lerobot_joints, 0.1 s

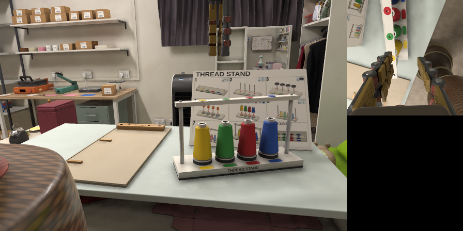R joints 39 7 25 85 0 63 33, 476 -356 1149, 0 1 -100, -95 -31 0, 46. Torso joints 260. Base. Camera -169 -351 1142, 95 18 -25, 17 -98 -3
{"j1.pos": 38.8, "j2.pos": 7.2, "j3.pos": 24.6, "j4.pos": 85.4, "j5.pos": 0.3, "j6.pos": 63.0, "j7.pos": 32.8, "grip.pos": 35, "t1.pos": 259.5, "forward.pos": 0.0, "left.pos": 0.0, "turn_left.pos": 0.0}

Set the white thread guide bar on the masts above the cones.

{"done": true}
